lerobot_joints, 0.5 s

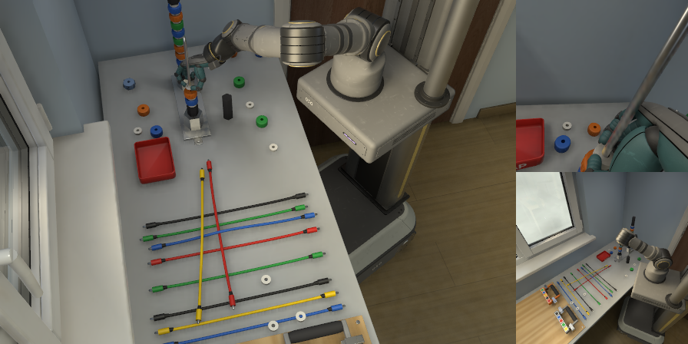R joints -15 59 -67 128 133 48 -63, 396 -291 162, 41 17 -90, 37 -93 0, 7, tips 15 24 91, 15 52 91, 5 37 56. Torso joints 576. Base. Camera 915 683 1344, -35 -45 -82, -79 61 0
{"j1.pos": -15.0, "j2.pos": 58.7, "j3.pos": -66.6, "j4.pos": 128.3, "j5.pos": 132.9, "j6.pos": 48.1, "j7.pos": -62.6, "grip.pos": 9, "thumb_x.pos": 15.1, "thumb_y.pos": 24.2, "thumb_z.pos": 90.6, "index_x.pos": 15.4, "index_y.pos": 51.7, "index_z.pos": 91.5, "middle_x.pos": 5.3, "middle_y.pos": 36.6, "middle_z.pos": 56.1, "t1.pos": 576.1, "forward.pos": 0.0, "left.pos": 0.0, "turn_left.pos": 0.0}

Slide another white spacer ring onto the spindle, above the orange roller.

{"j1.pos": -13.7, "j2.pos": 61.1, "j3.pos": -64.4, "j4.pos": 127.7, "j5.pos": 136.4, "j6.pos": 48.9, "j7.pos": -64.1, "grip.pos": 16, "thumb_x.pos": 14.7, "thumb_y.pos": 20.2, "thumb_z.pos": 90.6, "index_x.pos": 15.1, "index_y.pos": 56.0, "index_z.pos": 90.6, "middle_x.pos": 5.3, "middle_y.pos": 36.6, "middle_z.pos": 57.1, "t1.pos": 576.1, "forward.pos": 0.0, "left.pos": 0.1, "turn_left.pos": 0.0}
